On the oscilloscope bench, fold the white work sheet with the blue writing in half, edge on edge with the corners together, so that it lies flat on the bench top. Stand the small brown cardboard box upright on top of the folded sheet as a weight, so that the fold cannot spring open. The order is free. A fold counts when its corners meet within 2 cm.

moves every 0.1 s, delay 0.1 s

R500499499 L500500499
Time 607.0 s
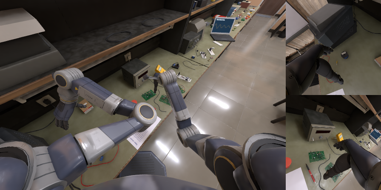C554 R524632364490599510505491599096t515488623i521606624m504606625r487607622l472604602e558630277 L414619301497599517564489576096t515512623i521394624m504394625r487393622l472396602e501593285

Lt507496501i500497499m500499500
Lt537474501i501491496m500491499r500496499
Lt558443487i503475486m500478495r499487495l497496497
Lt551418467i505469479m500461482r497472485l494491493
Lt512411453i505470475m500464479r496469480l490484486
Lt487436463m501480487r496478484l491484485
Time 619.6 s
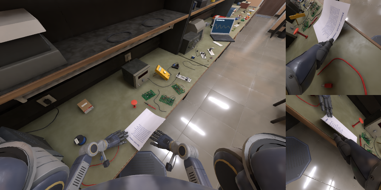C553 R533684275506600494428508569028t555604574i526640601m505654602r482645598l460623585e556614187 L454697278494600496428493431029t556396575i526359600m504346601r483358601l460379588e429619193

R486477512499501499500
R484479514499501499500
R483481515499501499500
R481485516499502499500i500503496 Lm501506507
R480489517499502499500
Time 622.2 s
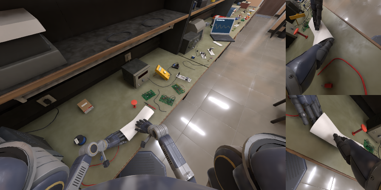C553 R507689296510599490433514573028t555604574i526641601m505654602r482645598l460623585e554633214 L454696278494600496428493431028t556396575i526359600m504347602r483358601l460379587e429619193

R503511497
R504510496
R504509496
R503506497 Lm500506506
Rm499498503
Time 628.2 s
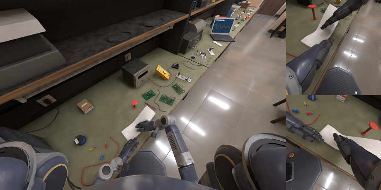C553 R510685292494592461420519557029t556604574i527643597m505652603r483645597l460623585e553636224 L491691261561578487498486401030t556396575i527356596m504346602r480353591l459376581e450606178

R506490496486493509500 Lr499503505l499500501
R505491495485493508500i500501498 Lr499503506
R505498493488495506500i500502497 Li500499498r499504506l500500502
R504510491494498504500i500502497 Lr499504506
R504517489498499502500 Lr499505506l501501502
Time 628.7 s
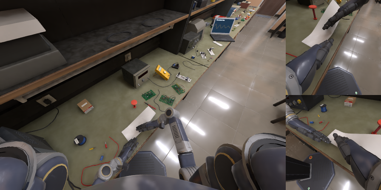C553 R513681289487579441412519543028t556604574i527641600m505653602r483645597l460623585e554638235 L491690261561578488498486401030t556396575i527356597m504346602r482353594l458376582e450606178

R505519490 Li500499498r499505506
R507517495 Li500499498r499505506l501501502
R508513500 Li500498497r499506506l501501502
R511508507 Li500498497r498506506l501501502
R516504514 Lr498505506l501501502
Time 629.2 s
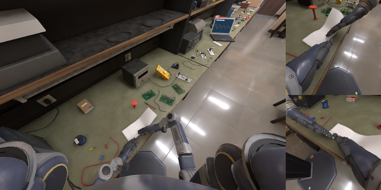C553 R516690286486578439411517542028t556604574i526641600m505653602r484646597l461623585e553638233 L491690262561579488498486401029t556396575i526359600m504346602r484355597l460377584e450606178

R519502519r496499501 L500502498498500499500r496504505l500501502
R519501520 Lr496505505l500501502
R519501520r495499501 Lr495504505
R520501520r495498501l497499501 Ll499501501
R520501521l496499501 Ll499500500
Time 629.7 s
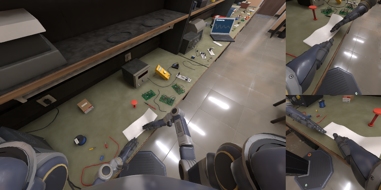C553 R525690294486578439410516541028t556604574i526641600m505653602r485646597l462623585e555639241 L491690262561578488498486401029t556396575i526359600m504346602r484356598l461377586e450606178

R519501520r495498501l496499501 Lr494503503
R519501520 Lr494504504
R520501520r494499501 L499502498r493503503l499501501
R519501520r495499502l496499501 Ll499500500
R519502521r495499502 Lr493503502
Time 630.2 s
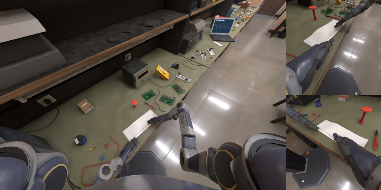C553 R535690304486579440410516541028t556604574i526641600m505653602r483645597l461623585e558638253 L491690262561578488498487401029t556396575i526359600m504346602r484356599l460377585e450606178

R520502521r496498503 Lr493503502
R520501520r495498502l496499500 Lr492503501l499501500
R516497516l497499501 L499498497r492502501
R510488510r494499500 L499490496r492502500l499500499
R511478507502499498500r495498501l500499501 L497481496499501502500r494501499l501500500
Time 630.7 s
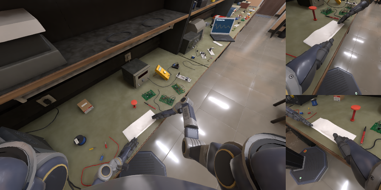C554 R545689314486578440411516542028t556604574i526641600m505653602r480644598l457623585e562635263 L491689261561578488498486401029t556396575i526359600m504346602r480358601l459378585e450605177

R520471508508496498500r501500500l502500500 L494472496501505507500r498497495
R528468509511493498500r504501499l503500500 L492467496503507511500r504496495l501500500
R531467510512492498500e513496506 L492466496504508512500r506495495e517475489
R524475508509494499500r503501499 L494474497504506510500
R511489503504497499500 L497488499
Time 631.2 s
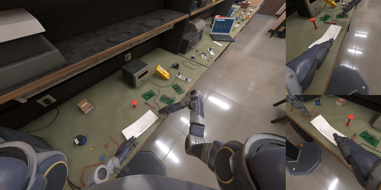C553 R558673320494588453407513535028t556604574i526641600m505653602r481644597l460622586e566634266 L487674259546588486490490401029t556396575i526359600m504346602r481358601l460377585e456595172

R501498500 Lr500497496
Lr500497496
hold
Lr500497497
hold
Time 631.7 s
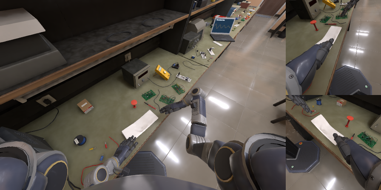C553 R559672321495589454407513534028t556604574i526641600m505653602r482645597l460622586e567633266 L487672259544589487489490401029t556396575i526359600m504346602r483357600l460377585e458592171

L500501498
Lr500499498
R499499499 L500500498r500500499
Lr500501501
Lr500501501
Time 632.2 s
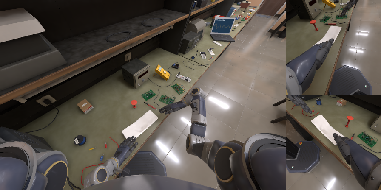C553 R559672321495589454407513534028t556604574i526641600m505653602r482645597l460622586e567633266 L487672259544589487489490401029t556396575i526359600m504346602r482354596l460377585e457592170

Li500499499m500498498
Lt510508504i499504504m500500499
Lt523532520i497516514m500512510r501505506l501501502
Lt515562538i496527520m500527519r503516514l504506508
Lt481586545i496528518m500540520r504524518l508512513
Lt442588532i498517510m500534512r504529517l509514513
